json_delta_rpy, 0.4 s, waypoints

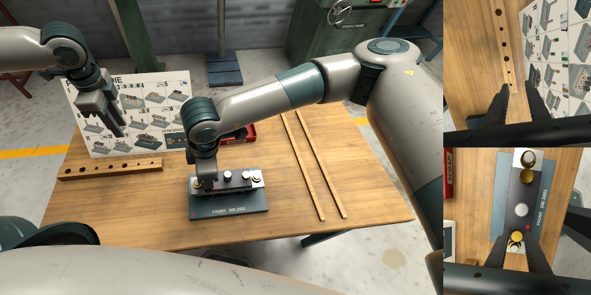R 366 105 142, 0 0 -100, -95 -31 0, 32. L 449 401 208, 0 0 -100, 95 31 0, 34. Base. Head 12 56. Camera 125 18 690, 55 11 -83, 20 -98 0

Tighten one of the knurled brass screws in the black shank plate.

{"right": {"position": {"x": 0.1, "y": -0.1, "z": 0.3}, "rotation": {"roll": 0.0, "pitch": 0.1, "yaw": 60.6}}, "left": {"position": {"x": 0.0, "y": -0.1, "z": 0.0}, "rotation": {"roll": 0.1, "pitch": 0.0, "yaw": 0.0}}, "base": {"forward": -0.1, "left": 0.0, "turn_left": 0.0}}
